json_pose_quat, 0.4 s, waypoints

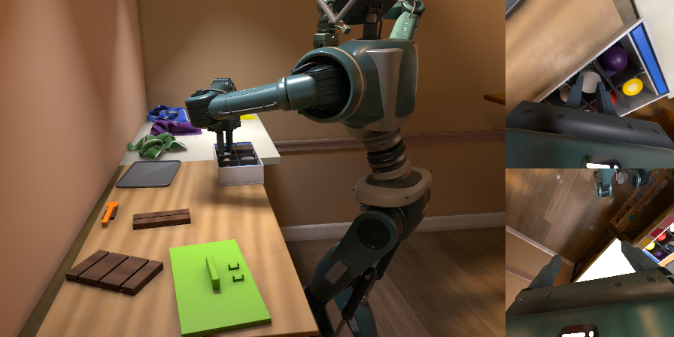R 296 -293 1160, 0 0 -100, 0 100 0, 110. L 480 76 917, 0 0 -100, -16 -99 0, 25. Base. Camera -413 1197 1332, 54 -78 -32, -82 -57 -2
{"right": {"position": [0.296, -0.293, 1.160], "rotation": [0.000, 0.000, 1.000, 0.000], "gripper": 0.110}, "left": {"position": [0.480, 0.076, 0.917], "rotation": [0.000, 0.997, -0.080, 0.001], "gripper": 0.025}, "base": [0.000, 0.000, 0.000]}

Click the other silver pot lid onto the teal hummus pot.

{"left": {"position": [0.480, 0.076, 0.902], "rotation": [-0.001, 0.997, -0.075, 0.000]}}
